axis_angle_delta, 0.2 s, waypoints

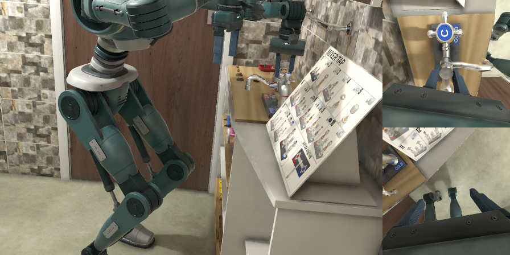R 397 -125 969, 0 0 -100, 0 -100 0, 110. L 511 161 873, 1 0 -100, -99 -12 -1, 31. Base. Camera 751 -1168 1204, -36 85 -38, 91 41 7

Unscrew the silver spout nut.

right position: 0.0 0.0 0.0
left position: 0.0 0.0 0.0; rotation: -0.02 -0.01 1.00 28.5; gripper: 2.1
base: 0.0 0.0 0.0
